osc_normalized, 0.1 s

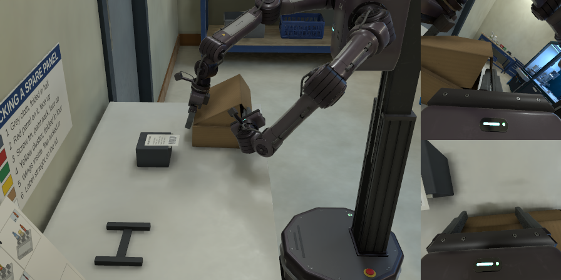R 650 26 875, 31 -1 -95, -2 -100 0, 110. L 438 99 940, -1 -100 0, -85 1 53, 2. Base. Camera 514 1660 1714, 3 -87 -50, -100 -3 0

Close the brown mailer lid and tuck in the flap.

[-0.013, 0.003, -0.002, 0.000, 0.000, 0.000, -1.00, -0.020, 0.002, 0.018, -0.003, 0.144, 0.000, 1.00, 0.000, 0.000, 0.000]
